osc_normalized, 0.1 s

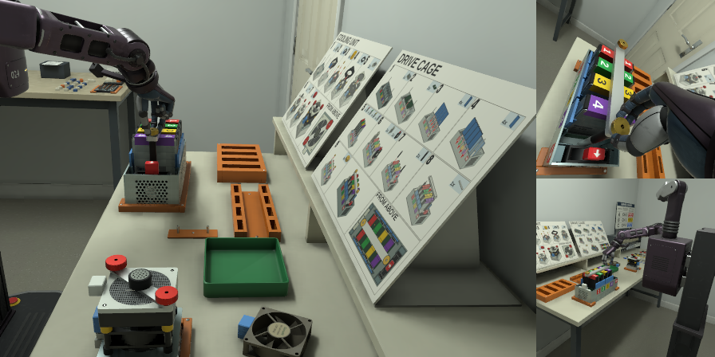R 455 -185 177, -1 -1 -100, 41 91 -1, 19, tips 13 23 104, 20 55 105, 5 55 105, -8 35 48, -18 34 44. Base. Camera 585 -1165 458, 13 92 -37, 99 -11 6

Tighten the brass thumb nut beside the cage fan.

[0.000, 0.000, 0.000, -0.003, 0.012, -0.239, 0.91, 0.000, 0.000, 0.000, 0.000, 0.000, 0.000, 0.005, -0.006, -0.006, 0.000, 0.000, 0.000, 0.000, 0.000, 0.000, 0.000, 0.000, 0.000]
